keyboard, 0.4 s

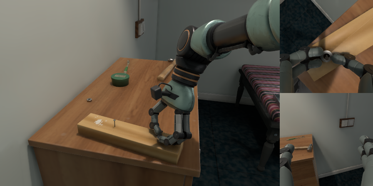R 562 139 1104, -90 7 44, 44 -1 90, 126, tips 0 -75 146, 12 74 147, -12 74 147. L 56 323 402, -30 93 -19, -52 1 85, 15, tips 0 18 130, 12 -14 131, -12 -15 129. Camera 1311, 1 44 90, 100 -1 0

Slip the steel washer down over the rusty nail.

L> z5 thumb 0 6 2 index 0 -5 1 middle 0 -5 0
